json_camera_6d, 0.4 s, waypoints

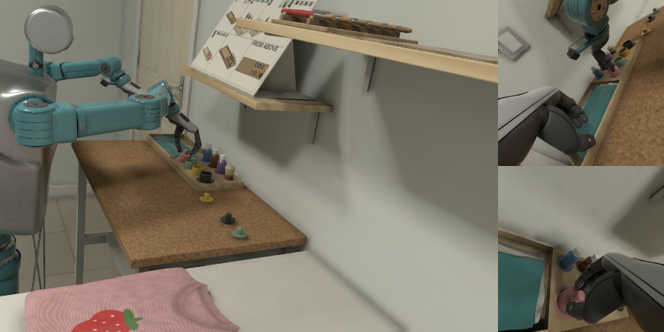R -226 -57 1638, -14 94 32, 98 16 -6, 29, tips 15 25 124, 21 69 125, 4 69 125. L -414 -189 1764, 3 95 32, -100 2 4, 23, tips 15 -28 124, 21 -65 125, 4 -66 125. Base. Camera 563, 15 -94 -32
{"right": {"position": [-0.226, -0.057, 1.638], "rotation": [0.106, -0.303, 0.947, 0.985, 0.164, -0.058], "gripper": 0.029, "thumb": [0.015, 0.025, 0.124], "index": [0.021, 0.069, 0.125], "middle": [0.004, 0.069, 0.125]}, "left": {"position": [-0.414, -0.189, 1.764], "rotation": [-0.027, 0.316, -0.948, -0.999, 0.021, 0.035], "gripper": 0.023, "thumb": [0.015, -0.028, 0.124], "index": [0.021, -0.065, 0.125], "middle": [0.004, -0.066, 0.125]}, "base": [0.000, 0.000, 0.000]}

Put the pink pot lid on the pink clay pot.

{"right": {"position": [-0.224, -0.057, 1.637], "rotation": [0.114, -0.302, 0.946, 0.983, 0.171, -0.064], "gripper": 0.019, "thumb": [0.015, 0.030, 0.124], "index": [0.021, 0.061, 0.125], "middle": [0.004, 0.064, 0.125]}, "left": {"position": [-0.414, -0.189, 1.764], "rotation": [-0.021, 0.317, -0.948, -0.999, 0.023, 0.030], "gripper": 0.024, "thumb": [0.015, -0.027, 0.125], "index": [0.021, -0.066, 0.125], "middle": [0.004, -0.066, 0.125]}, "base": [0.000, 0.000, 0.000]}
